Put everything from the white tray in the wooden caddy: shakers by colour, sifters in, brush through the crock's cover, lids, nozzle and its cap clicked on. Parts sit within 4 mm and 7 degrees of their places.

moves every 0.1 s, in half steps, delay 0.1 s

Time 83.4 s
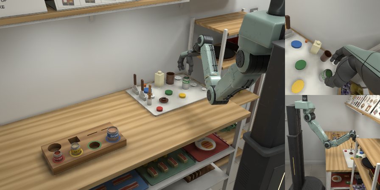C530 R568693662499600500453500588063t519515649i531597650m508597650r487548580e595681565

R507532512
R498526501
R497516499
R499508498
hold
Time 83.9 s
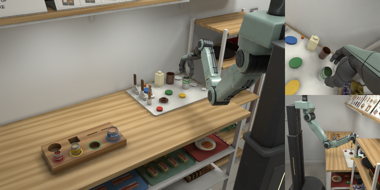C530 R570700665500600500455500589063t519515649i531597650m508597650r487548580e597681564

R500502500
hold
hold
hold
R500514500
R500530500500502500500
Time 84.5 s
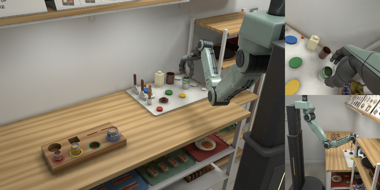C530 R570700665500600500455500589063t519515649i531597650m508597650r487548580e597682563

R502538499
R500538500
R499534498
R499522498
R502510499
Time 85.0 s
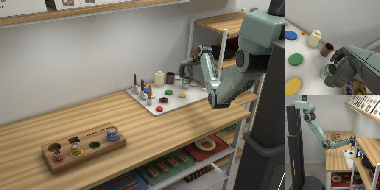C530 R570709665500600500456500590063t519515649i531597650m508597650r487548580e597684560

hold
R500500500
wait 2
R500500500
Rt500504500i499496500m500496500
Rt500505500i499495500m500495500
Rt500505500i500495500m500495500
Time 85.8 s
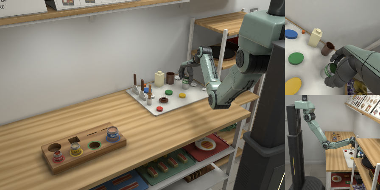C530 R570711665500600500456500590061t519516649i531596650m508596650r487548580e597685560

Rt500504500i500494500m500495500
Rt500504500i500494500m500495500
Rt500504500i500494500m500495500
Rt500504500i500494500m500495500
Rt500504500i500494500m500495500
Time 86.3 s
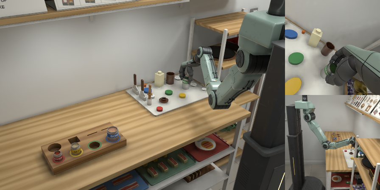C530 R570711665500600500456500590045t519523649i531586650m508588650r487548580e597685560

Rt500501500i500498500m500499500
Rt501508499i500496499m500498499r500500499
Rt501516497i499493498m499495498r500500496
Rt502521495i499490497m499492497
R500488500r500500496
R499468498500498500500t502520495i499488497m500490497r500500497
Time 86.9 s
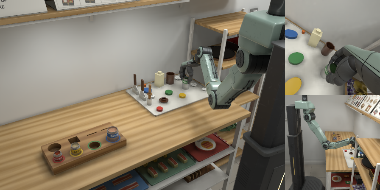C530 R570711664500600500456500590040t519525649i531584650m508585650r487548576e597685560

R493446492500492500500t501520496r500500497
R483430480500488500500r500501497
R469430463500484500500
R452442442500482500500t502520496r500501497
R438458427498482501500
